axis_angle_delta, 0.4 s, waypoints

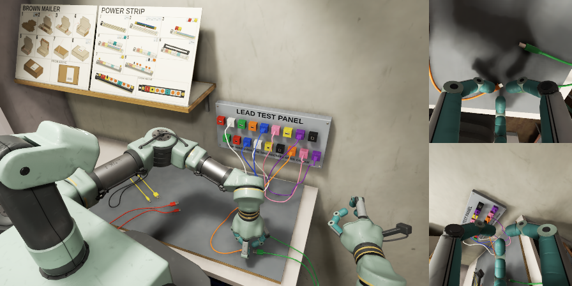R 583 -312 204, 90 42 -12, -11 -5 -99, 19, tips 0 -17 133, 15 9 133, -16 9 133. L 444 -81 26, -1 0 -100, 75 -66 0, 21, tips 0 19 133, 16 -10 133, -16 -9 132. Base. Camera -53 -350 799, 66 50 -56, 57 -82 -6

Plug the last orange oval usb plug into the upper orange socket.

right position: 0.0 0.0 0.0; gripper: 1.9; thumb: 0.0 0.0 0.0; index: 0.0 0.0 0.1; middle: 0.1 0.0 -0.1
left position: 0.2 0.0 -1.4; rotation: -0.57 -0.75 -0.34 0.1; gripper: 2.1; thumb: 0.0 0.0 0.0; index: 0.0 0.0 0.0; middle: 0.0 0.0 0.1
base: 0.0 0.0 0.0
